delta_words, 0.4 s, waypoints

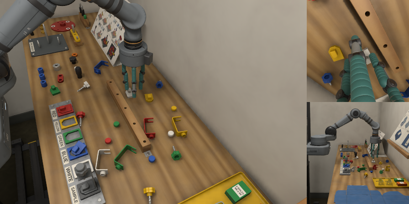R -55 596 703, -1 100 -1, -81 -1 -58, 50. Base. Camera 672, 3 69 73, 100 -4 0

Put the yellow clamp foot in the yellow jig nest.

R right 62 down 14 away 18 tipaway 1 ccw 6 tipright 1 B500500500
